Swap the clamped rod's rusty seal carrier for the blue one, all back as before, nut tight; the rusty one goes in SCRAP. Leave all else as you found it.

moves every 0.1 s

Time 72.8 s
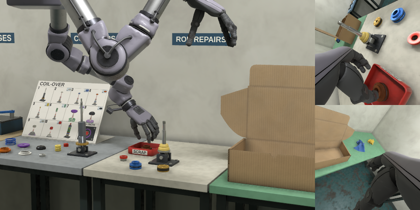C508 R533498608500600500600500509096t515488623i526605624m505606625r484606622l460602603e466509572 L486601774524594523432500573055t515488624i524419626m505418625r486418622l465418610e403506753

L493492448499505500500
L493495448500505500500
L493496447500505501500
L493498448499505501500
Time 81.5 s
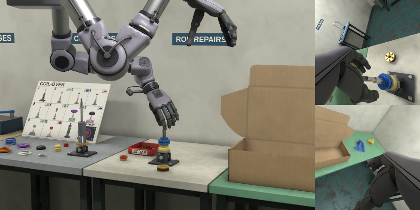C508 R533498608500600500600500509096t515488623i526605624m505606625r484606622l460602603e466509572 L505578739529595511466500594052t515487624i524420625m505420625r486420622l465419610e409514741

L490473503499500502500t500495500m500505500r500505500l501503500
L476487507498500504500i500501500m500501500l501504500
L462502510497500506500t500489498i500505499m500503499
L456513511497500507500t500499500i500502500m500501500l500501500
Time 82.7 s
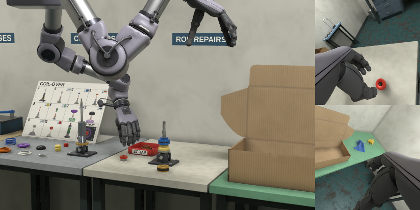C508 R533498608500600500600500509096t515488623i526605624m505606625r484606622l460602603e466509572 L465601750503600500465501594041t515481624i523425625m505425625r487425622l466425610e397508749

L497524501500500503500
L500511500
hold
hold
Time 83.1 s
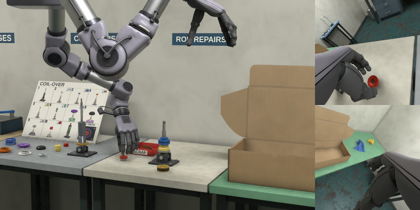C508 R533498608500600500600500509096t515488623i526605624m505606625r484606622l460602603e466509572 L465608750500600500465500594041t515481624i523425625m505425625r487425622l466425610e402511745

L500506500500500501500
L500512500t500498500i500501500m500501500r500502500
L501513499t500494500i500504500m500505500r501506500l501504500
L500511500t500491500i499508500m500508500r501509500l501507500
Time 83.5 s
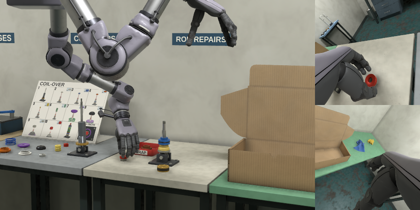C508 R533498608500600500600500509096t515488623i526605624m505606625r484606622l460602603e466509572 L465612750499600500465500594038t515479624i523427625m505426625r487427622l466425610e406512744

Lt500495500i499510500m500510500r501506500l502510500
L500502500t500496500i500504500m500504500r501506500l501504500
Lt500500499i500499500m500499500l501504500
Lt501490497i500502499m500500499r500504500l501503500
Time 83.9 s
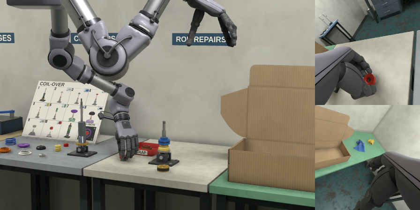C508 R533498608500600500600500509096t515488623i526605624m505606625r484606622l460602603e466509572 L465613750499600500465500594028t515475625i522433625m505432625r488435622l468433610e407513743

L500498500t501482495i499507498m500504499
L501486500t502477493i499512497m500507498
L503472500t502480494m500508498
L509461499i499513497m500509497
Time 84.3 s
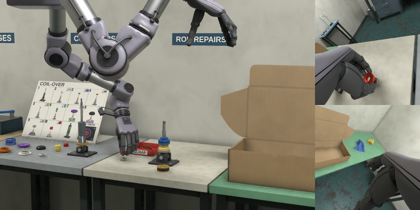C508 R533498608500600500600500509096t515488623i526605624m505606625r484606622l460602603e466509572 L465607750499600500465499594024t515471623i522432625m505431626r488437622l468436610e402511745

L517456496
L525455494
L529459493
L535462491
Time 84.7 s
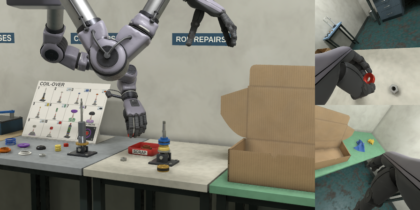C508 R533498608500600500600500509096t515488623i526605624m505606625r484606622l460602603e466509572 L475588747499600501466499594024t515471624i522433625m505431625r488437622l468436610e399507751

L537466491
L539469490
L541472490
L543476489
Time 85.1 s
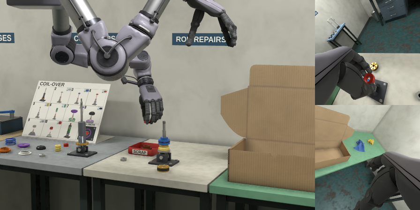C508 R533498608500600500600500509096t515488623i526605624m505606625r484606622l460602603e466509572 L491575743499600500466500594024t515471624i522433625m505431625r488437622l468436610e410509749

L542482490
L531495492
L517506495
L506507498
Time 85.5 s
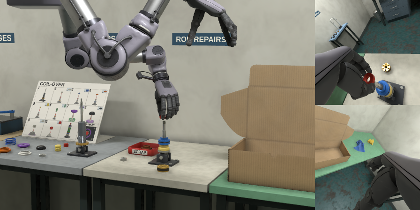C508 R533498608500600500600500509096t515488623i526605624m505606625r484606622l460602603e466509572 L505572739499600500466500594024t515471624i522433625m505431625r488437622l468436610e423513743

hold
hold
hold
hold
L499501501
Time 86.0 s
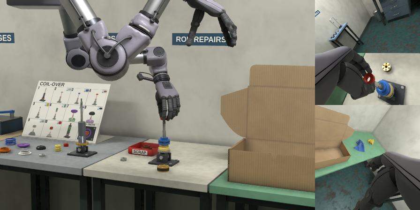C508 R533498608500600500600500509096t515488623i526605624m505606625r484606622l460602603e466509572 L505572739499600500465500594024t515471624i522433625m505431625r488437622l468436610e423513742

L499503502
L499504501
L500505500
L500506500
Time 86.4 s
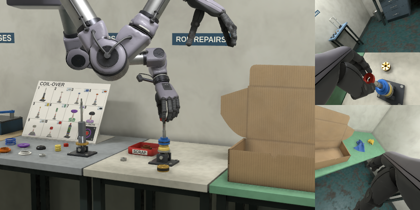C508 R533498608500600500600500509096t515488623i526605624m505606625r484606622l460602603e466509572 L505574739499600500466500594024t515471624i522433625m505431625r488437622l468436610e423513742

L500505500
L500505500
L500506500
L500506500
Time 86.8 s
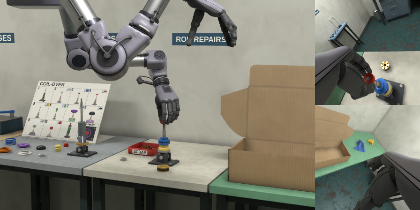C508 R533498608500600500600500509096t515488623i526605624m505606625r484606622l460602603e466509572 L505576740499600500466500594024t515471624i522433625m505431625r488437622l468436610e424514741

L500505500
L500505500
L500506500
L500506500
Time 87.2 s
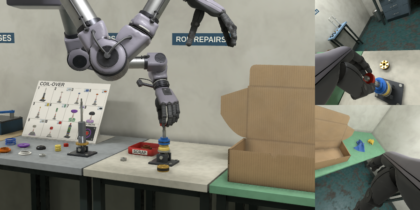C508 R533498608500600500600500509096t515488623i526605624m505606625r484606622l460602603e466509572 L505579739499600500466500594024t515471624i522433625m505431625r488437622l468436610e425514740

L500505500t503481495i499512496m500509497
L500505500
L500505500
L500505500
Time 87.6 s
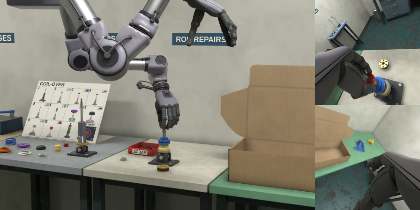C508 R533498608500600500600500509096t515488623i526605624m505606625r484606622l460602603e466509572 L505581739499600500465500594024t515472624i522433625m505432625r488437622l468436610e426514739

L500505500t502485496i499509498m500506498
L500506500t501495499i500503499m500502499
L500505500t500501500i500499500m500499500
L500503500r500499500l500499500
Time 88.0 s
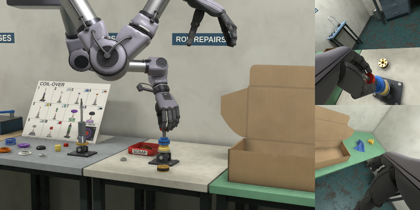C508 R533498608500600500600500509096t515488623i526605624m505606625r484606622l460602603e466509572 L505583739499600500465500594026t515473624i522433625m505431625r488437622l468436610e426514738

Li500499500m500499500r500498500l500498500
Lt500501500i500499500m500499500
Lt500503500i500497500m500497500r500496500l499496500
Lt500508500i501494500m500494500r499492500l499493500
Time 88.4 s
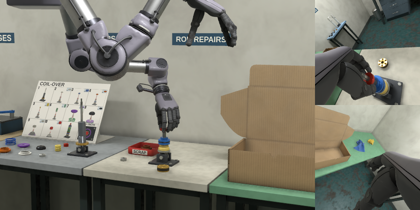C508 R533498608500600500600500509096t515488623i526605624m505606625r484606622l460602603e466509572 L505584739499600500465500594032t515476624i523430625m505428625r488434622l468433610e427515738

Lt500506500m500495500r499491500l498491500
L500493500i500498500m500498500
L500480500m500501500
L498473500500500499500t500503500i500498500m500499500r500496500l499497500
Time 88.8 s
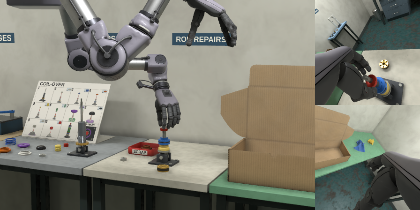C508 R533498608500600500600500509096t515488623i526605624m505606625r484606622l460602603e466509572 L505578739500600500465500594040t515481624i523426625m505425625r487426622l466425610e425514740

L496473497t500506500i501494500m500495500r499493500l499494500
L490484488501500497500t500507500i501493500m500493500r499493500l499493500
L484501475502500495500m500495500
L482518466503500493500
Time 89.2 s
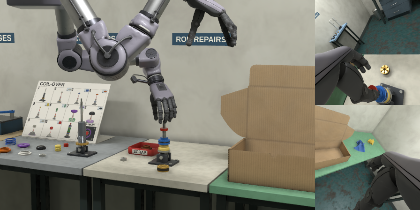C508 R533498608500600500600500509096t515488623i526605624m505606625r484606622l460602603e466509572 L500575732505600503465499594053t515487624i524420625m505419625r486419622l465418610e416515740

L489528462503500491500
L497533463503500491500
L504536466503500491500
L509540472503500491500
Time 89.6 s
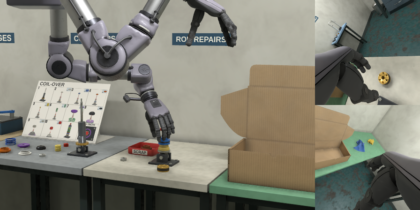C508 R533498608500600500600500509096t515488623i526605624m505606625r484606622l460602603e466509572 L499589717519598507465500594054t515488624i524419625m505419625r486419622l465418610e409521722

L511543477504500491500
L509541484503500492500
L504533491502500494500
L502523498502500496500
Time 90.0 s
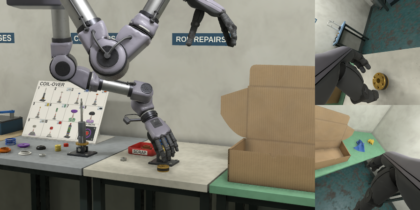C508 R533498608500600500600500509096t515488623i526605624m505606625r484606622l460602603e466509572 L503605712529595510465500594054t515488624i524419625m505419625r486419622l465418610e414522712

L500511499
L500502500
hold
hold
L500509500
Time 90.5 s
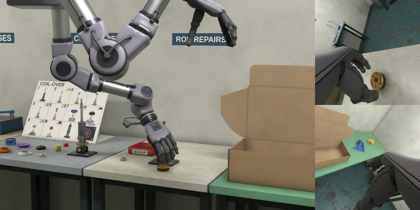C508 R533498608500600500600500509096t515488623i526605624m505606625r484606622l460602603e466509572 L503607712529595511465500594054t515488624i524419625m505419625r486419622l465418610e415522712

L501517501t500497500i500502500m500502500r500502500
L501517501t500493500i500505500m500505500r500505500l501503500
L500513501t500494500m500509500l501506500
L500507500t500495500i500505500m500505500r500505500l502509499
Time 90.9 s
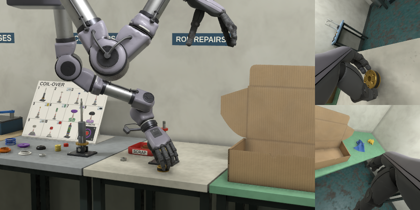C508 R533498608500600500600500509096t515488623i526605624m505606625r484606622l460602603e466509572 L503614712529595511465500594045t515483624i523423625m505423625r487422622l465421610e419522712

L500503500t500496500i500505500m500505500r500506500l502507499
Lt500501500i500505500m500499500l501503500
Lt500496499i500501500m500502499r500505500l501503500
L500498500t501485497i500505499m500504499
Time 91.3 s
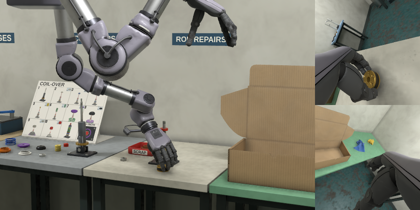C508 R533498608500600500600500509096t515488623i526605624m505606625r484606622l460602603e466509572 L503614712529595511465500594043t515483625i523426625m505425625r487428622l467428609e420522712

L500487500t502475494i499510498m500507498
L500474501500498500500t502475494i499512497m500508498
L500461503500497500500t503475494i499514497m500510498r500501500l500501500
L500453506500496500500t503476494i499515497r500502500l500502500
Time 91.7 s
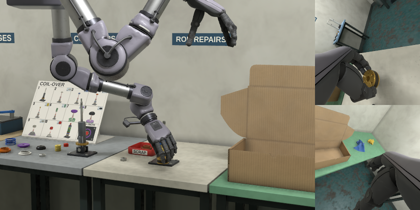C508 R533498608500600500600500509096t515488623i526605624m505606625r484606622l460602603e466509572 L503604712529595512463500593039t514479624i523426625m505425625r487430622l467430609e413522712

L501451510500496500500
L501452514500496500500m500510497
L502455518500496500500
L502457523500496500500
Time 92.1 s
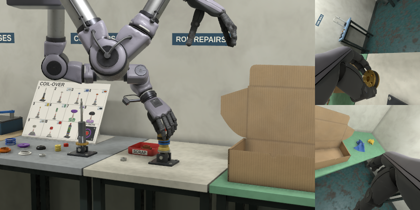C508 R533498608500600500600500509096t515488623i526605624m505606625r484606622l460602603e466509572 L503583718528595514458500591039t514480624i523426625m505426626r487432622l467431609e405521717

L502459529500496500500
L502464534499496500500
L503474537499496500500
L503486536500496500500
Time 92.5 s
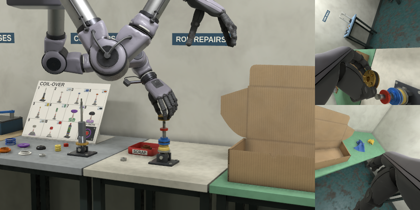C508 R533498608500600500600500509096t515488623i526605624m505606625r484606622l460602603e466509572 L505568732527595515452500588039t514480624i523426625m505426626r487432622l467431609e403516735

L502500525
L501511513500499500500
L500510503500499500500
hold
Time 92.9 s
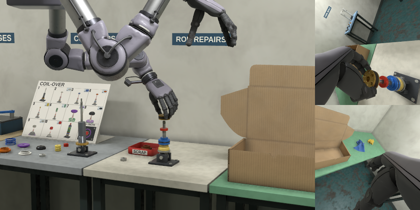C508 R533498608500600500600500509096t515488623i526605624m505606625r484606622l460602603e466509572 L505570739527595515450500586039t514480624i523426625m505426626r487432622l467431609e404513741

hold
hold
L500501501
L499502501
L499503501
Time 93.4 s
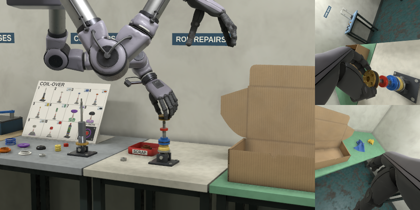C508 R533498608500600500600500509096t515488623i526605624m505606625r484606622l460602603e466509572 L505571739527595516450500586039t514480624i523426625m505426626r487432622l467431609e404514741

L499504500
L500505500t504475494i499514497
L500505500
L500505500
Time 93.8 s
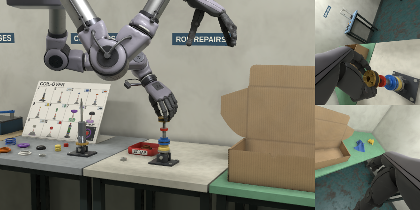C508 R533498608500600500600500509096t515488623i526605624m505606625r484606622l460602603e466509572 L505573739527595516450500586039t515479624i523426625m505426626r487432622l467431609e404514740

L500505500
L500505500t503477494
L500505500
L500505500
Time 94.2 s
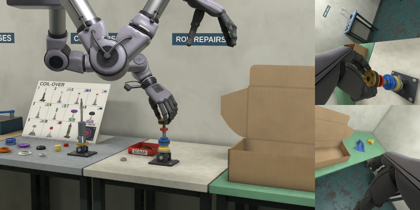C508 R533498608500600500600500509096t515488623i526605624m505606625r484606622l460602603e466509572 L505575739527595516450500586039t515480624i523426625m505426626r487432622l467431609e404514739

L500505500
L500505500
L500505500
L500505500
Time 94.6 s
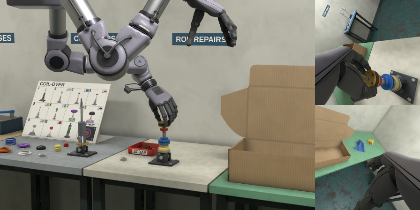C508 R533498608500600500600500509096t515488623i526605624m505606625r484606622l460602603e466509572 L505577739527595516450500586039t516480624i523426625m505426625r487432622l467431609e405515738

L500505500
L500505500t501488498i499507499m500505499
L500505500t500501500i500501500m500501500
L500504500i500499500m500499500r500499500l500499500
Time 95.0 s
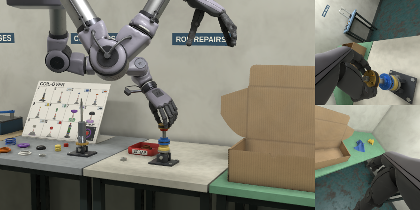C508 R533498608500600500600500509096t515488623i526605624m505606625r484606622l460602603e466509572 L505579739527595516450500586040t515481624i523426625m505426626r487432622l467431609e405515737

hold
Lt501500500i500499500m500499500r500498500l500498500
Lt500501500i500499500m500499500r500498500l500498500
Lt500505500i500495500m500495500r499494500l499495500
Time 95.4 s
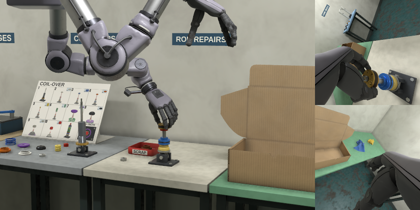C508 R533498608500600500600500509096t515488623i526605624m505606625r484606622l460602603e466509572 L505580739527595516450500586044t516482624i523424625m505424626r487430622l467430609e406516737

Lt500507500i501493500m500494500r499491500l498490500
L500498500t500505500i500495500m500496500r499490500
L500488500t500502500i500499500l499493500
L499476501t499496500i500502500m500502500r500503500l501502500
